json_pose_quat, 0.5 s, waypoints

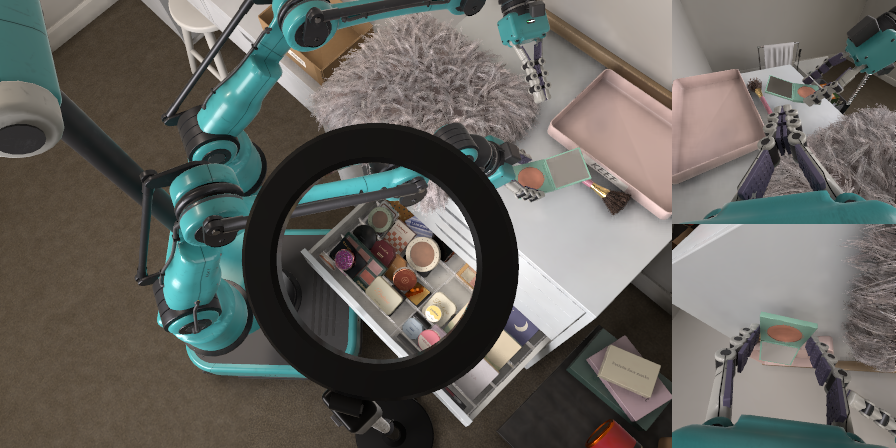R 696 86 82, 61 14 -78, -23 97 -1, 69. L 720 240 138, 26 -87 -41, -89 -38 26, 0. Camera 491 -418 1185, -15 34 -93, 99 4 -14
{"right": {"position": [0.696, 0.086, 0.082], "rotation": [0.329, -0.112, 0.937, 0.035], "gripper": 0.069}, "left": {"position": [0.720, 0.240, 0.138], "rotation": [0.385, 0.738, -0.401, 0.382], "gripper": 0.000}}

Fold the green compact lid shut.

{"right": {"position": [0.714, 0.065, 0.116], "rotation": [0.316, -0.298, 0.895, 0.102], "gripper": 0.067}}
